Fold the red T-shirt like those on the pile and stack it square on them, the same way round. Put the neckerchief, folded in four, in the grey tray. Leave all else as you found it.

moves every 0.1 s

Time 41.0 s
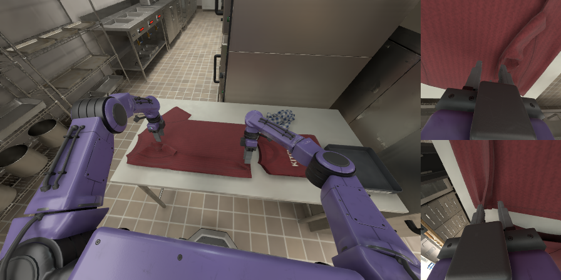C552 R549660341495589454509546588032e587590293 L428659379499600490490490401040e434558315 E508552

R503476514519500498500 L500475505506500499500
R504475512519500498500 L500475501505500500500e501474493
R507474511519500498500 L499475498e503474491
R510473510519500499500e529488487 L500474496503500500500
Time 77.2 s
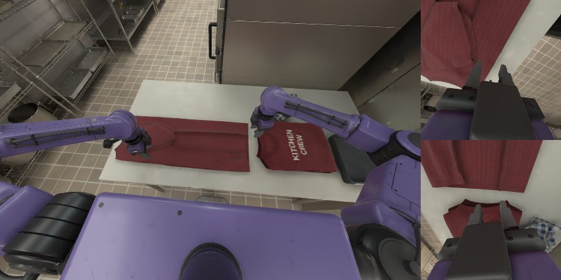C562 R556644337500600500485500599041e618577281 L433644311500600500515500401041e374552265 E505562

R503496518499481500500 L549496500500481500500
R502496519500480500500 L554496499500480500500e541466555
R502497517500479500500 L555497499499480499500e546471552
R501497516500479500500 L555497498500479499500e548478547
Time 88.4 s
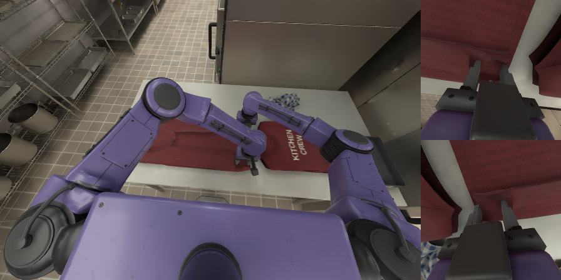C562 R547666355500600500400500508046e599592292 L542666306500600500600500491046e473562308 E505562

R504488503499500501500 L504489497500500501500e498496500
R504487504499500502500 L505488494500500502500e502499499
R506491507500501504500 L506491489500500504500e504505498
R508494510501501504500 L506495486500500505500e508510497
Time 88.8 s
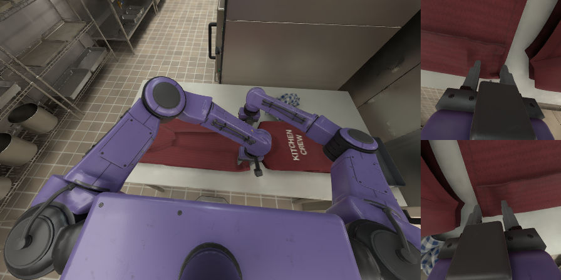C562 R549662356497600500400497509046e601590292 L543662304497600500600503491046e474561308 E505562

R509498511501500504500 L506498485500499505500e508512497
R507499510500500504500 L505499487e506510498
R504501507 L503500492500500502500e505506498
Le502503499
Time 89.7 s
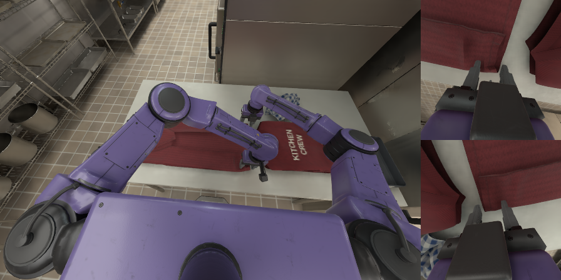C562 R551662360493600500401493509046e601591291 L545662300493600500599507492046e476565307 E505562

R502510497501499501500 L504510503e501515500
R502510497e503504497 L504510503e501516499
R502506498e502503497 L503506502e500511500
R501503498500500500500 L501503501
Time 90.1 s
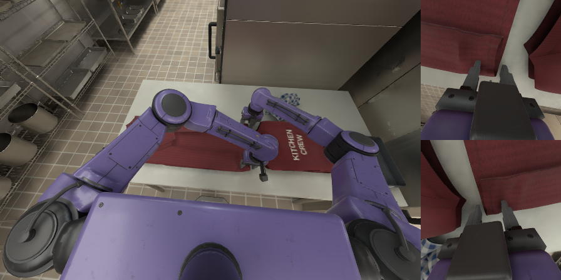C562 R552665359492600501401492508046e602592290 L546665301493600501599507492046e476570307 E505562

hold
hold
hold
L500501500
R500501500 L500502500
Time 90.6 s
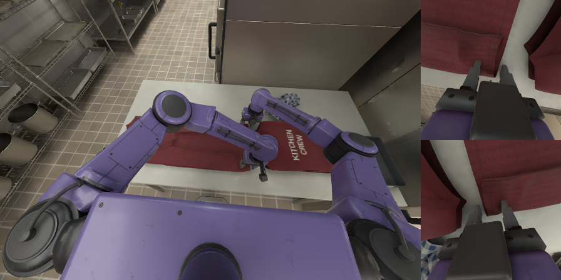C562 R552665358492600501401492508046e602592290 L546665301493600501599507492046e476571307 E505562

R500503500
R499504500 L499503500
R499504500
R499504500 L500503500
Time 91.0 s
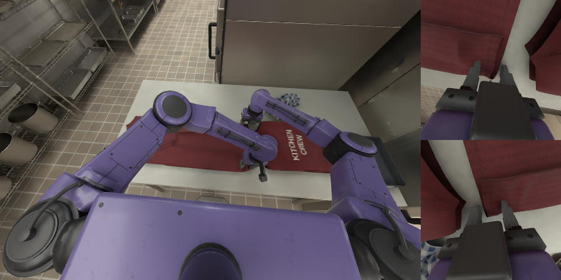C562 R552666358492600501401492508046e601593290 L546666301493600501599507492046e476571307 E505562

R500504500 L500503500
L500504500
L500504500
R500502500 L500504500
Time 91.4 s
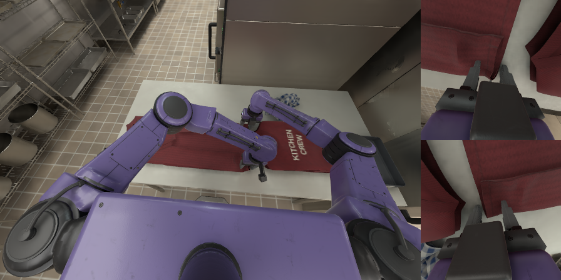C562 R552667359492600501401492508046e601593290 L546667301493600501599507492046e477572307 E505562

R500503501
R500504501
hold
hold
hold
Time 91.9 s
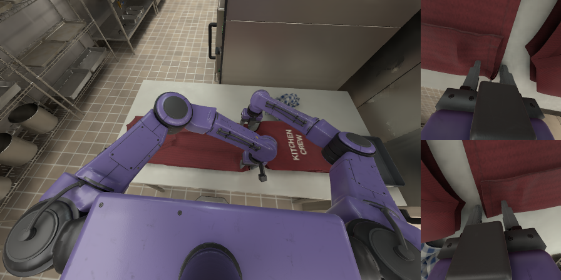C562 R552667359492600501401492508046e601593291 L546667302493600501599507492046e477572307 E505562

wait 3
R500503501500500500497 L499504500500500500497
L499504500500500500496
hold
R501503500500500500497 L500503500499500500497
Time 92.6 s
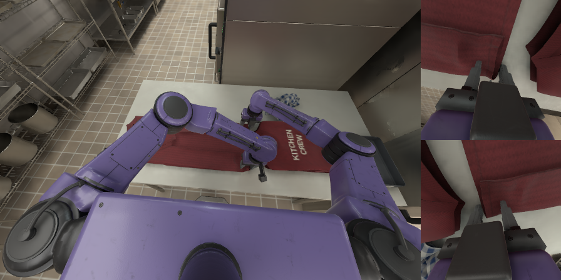C562 R552667359492600501401492508043e601593290 L546667302493600501599508492042e477572307 E505562

hold
R501504500500500500497 L501504500499500500497
hold
R501504500499500499497 L501504500500500500497
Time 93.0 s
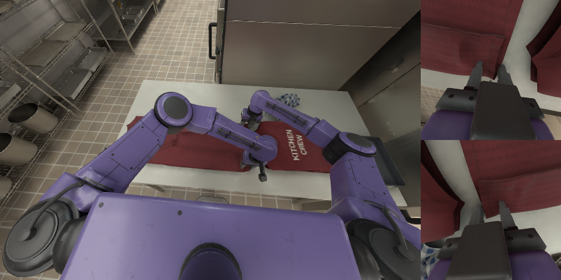C562 R552667359492600501401492508038e602593290 L546667302492600501599508492037e477572307 E505562

hold
R502505501499500499497 L501503500500500499497
L501504500
R502505500500500499497 L501504500500500499497
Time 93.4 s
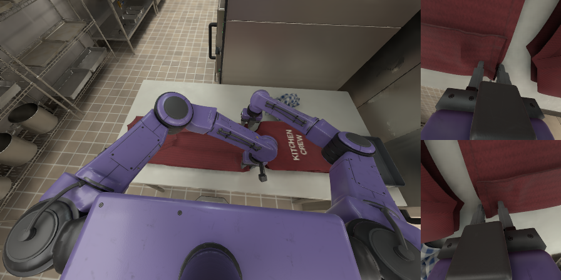C562 R551667359492600501401492508032e601593291 L546667302492600501599508492032e477572307 E505562

R502504500
R503504500500500499497 L501504500499500500497
hold
R503505500499500500497 L501504500499500499497
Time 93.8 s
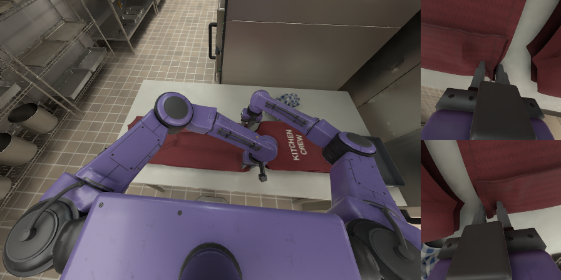C562 R551667359492600502401492508027e602593290 L546667302492600501599508492027e477572307 E505562

L501504500500500499500
R502505501499500499497 L502504500500500499497
hold
R502504501500500499497 L502504500500500500497
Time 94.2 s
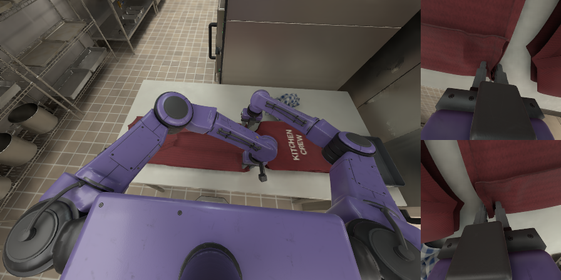C562 R551667359492600501401492508022e601593291 L546667302492600501599508492023e477572307 E505562

hold
R503505500500500499497 L501504500499500500497
hold
R503504500499500499497 L501504500499500499497
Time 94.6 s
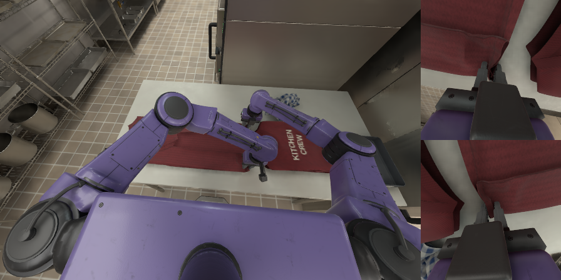C562 R551667359492600501401492508018e601593291 L546667302492600501599508492019e478572307 E505562

hold
R502505501499500500497 L501504500500500499497
hold
R502505500500500499497 L501504500500500500497
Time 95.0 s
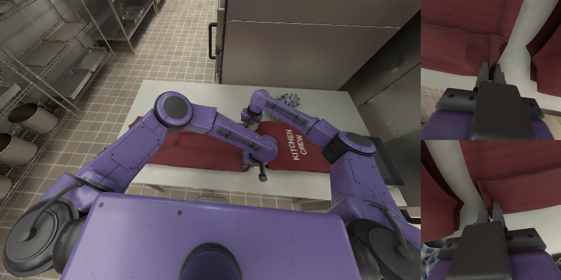C562 R551667359492600501401492508013e601593291 L546666302492600501599508492015e477571307 E505562

R502504500500500499500
L500503501
R501505501500500500500 L499503501
R500505501 L498504501
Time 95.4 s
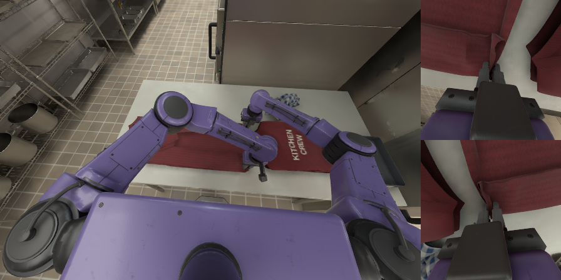C562 R551667359492600501401492508012e601593291 L546666302492600501599508492013e477571307 E505562

R499504501 L498504501500500501497
R499504501499500501500 L498503501
R498504501 L498503501
L497504501500500501500
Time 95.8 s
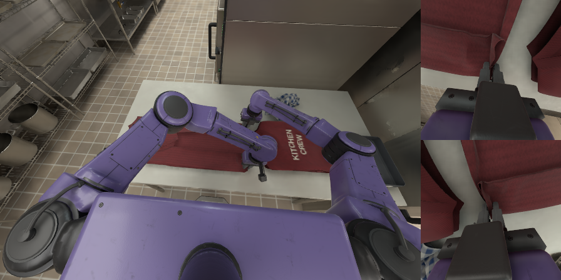C562 R551667359491600501401491508011e601593291 L545666302491600501599509492011e477571307 E505562

R498504501500500501500 L496504501
R497504501500500501497 L496504501500500502500
L496504501
R497504500500500501500
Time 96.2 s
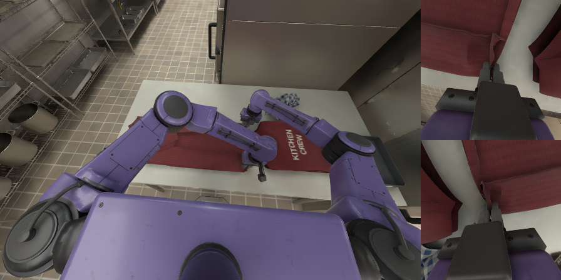C562 R550667359490599501401490508009e601593291 L544666302490600502599510492010e477571307 E505562

L497503501499500502500
R497504501500500502500 L496504501
R497504501 L496504501500501502500
R497504501500500502500 L496504500500501502500
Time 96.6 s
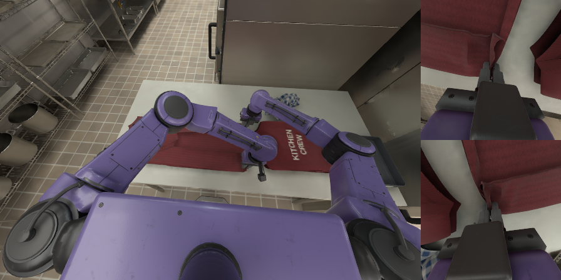C562 R549667359488599501401488508009e601593291 L544666302489599501599512492010e477571307 E505562

R497504500500500502500 L496503500500500502500
R498503500500500502500 L496504500500500503500
R498504500500500503500 L496504501500500503500
R497504500500500503500 L497503501500500503500
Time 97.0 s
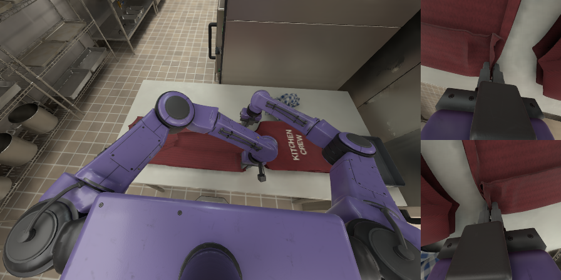C562 R548667359485599502401485508008e601593290 L543666302486599502599514492010e478570306 E505562

R497504501 L497503501500500503500
R497503501500500502500 L496504501
R497503501 L496504500500500501497
R497504500 L496503500500500501508
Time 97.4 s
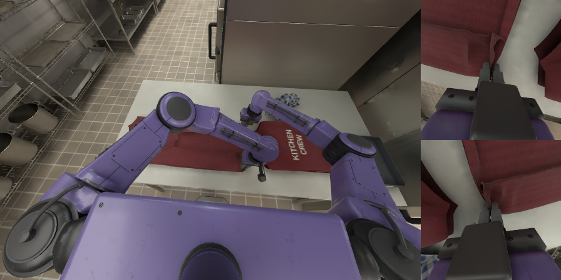C562 R548667359483598502402483508008e601594290 L542667302483599502598517492009e479570306 E505562

L497503500500500500508
R498504500
L498504501499500500500
hold
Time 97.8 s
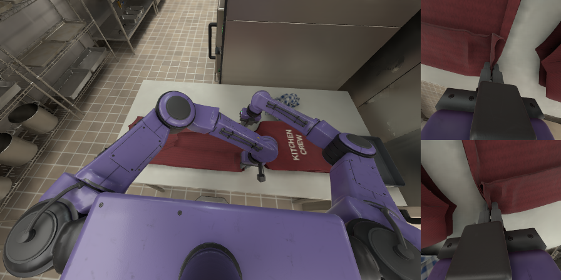C562 R547667359483598502402482508008e601594290 L542666302483599502598517492008e479570306 E505562

hold
L499504500
hold
hold
R497497501499500500497 L497497500500500500492e496503503
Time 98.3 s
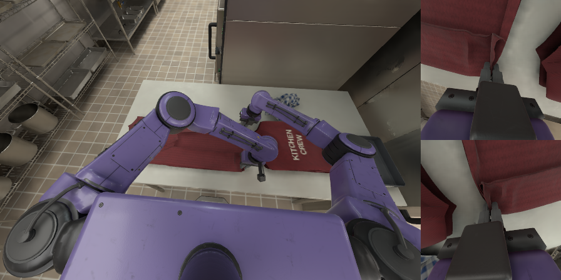C562 R547667359483598502402482508008e601594290 L542667302483599502598517492008e479570306 E505562

R495489501 L495489501e491500506
R491477502 L493478501500500501497e486493508
R489468502e500491504 L491469502e486483507
R487462501500500500497e499485506 L489463500e484476506
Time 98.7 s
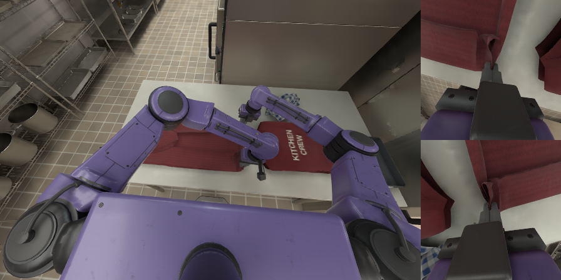C562 R544659359483598501402483508005e601591290 L539659302482598502598518492005e475568308 E505562

R487462500 L488462500e484474506
R485462501 L485462501
R483464502 L483463502
R480465502 L480465502
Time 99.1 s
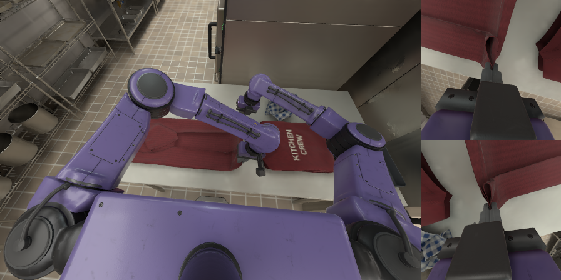C562 R539646360483598501402483508005e600585293 L534646302483598502598518492005e468558310 E505562

R478466502 L478466501
R476467501e487487510 L476468501500500501500
R474469502500500501500 L474469501
R473471502 L472471502499500502500
